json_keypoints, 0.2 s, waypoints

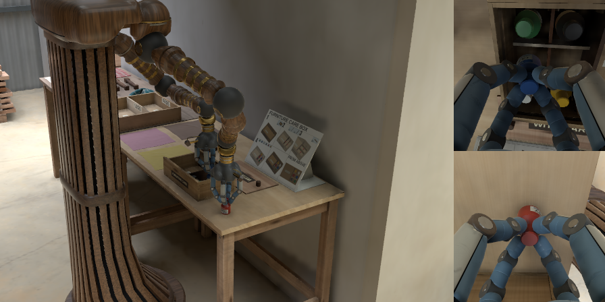R 334 -395 917, 0 0 -100, -70 71 0, 19, tips 0 -18 179, 19 0 179, 1 21 180, -20 0 179. L 381 -193 971, 0 -14 -99, -70 70 -9, 19, tips 0 19 179, 19 1 179, 0 -19 178, -19 1 179. Base. Camera -843 -2199 2045, 50 77 -39, 84 -54 1
{"right": {"points": [334.0, -395.4, 1036.6, 347.7, -409.3, 916.6, 320.1, -381.3, 916.6], "thumb": [0.0, -18.3, 179.4], "index": [18.9, 0.3, 178.7], "middle": [0.7, 20.6, 179.7], "ring": [-20.5, -0.3, 179.1]}, "left": {"points": [381.0, -176.9, 1089.5, 367.0, -179.8, 968.8, 394.1, -207.0, 972.5], "thumb": [0.0, 19.1, 178.6], "index": [18.9, 0.8, 178.9], "middle": [0.1, -19.0, 178.3], "ring": [-18.8, 0.8, 179.1]}, "base": [0.0, 0.0, 0.000]}

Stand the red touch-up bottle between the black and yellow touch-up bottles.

{"right": {"points": [332.5, -396.5, 1036.4, 342.4, -404.9, 916.5, 324.9, -387.1, 916.4], "thumb": [0.0, -8.6, 174.5], "index": [8.4, 0.3, 172.5], "middle": [0.4, 5.6, 171.7], "ring": [-5.8, -0.3, 171.5]}, "left": {"points": [380.9, -177.7, 1087.6, 372.0, -184.9, 967.5, 389.1, -201.9, 969.7], "thumb": [0.0, 6.5, 171.9], "index": [0.0, 2.7, 168.1], "middle": [1.0, -4.0, 169.5], "ring": [-0.8, 2.4, 169.0]}, "base": [-0.2, -0.4, 0.000]}
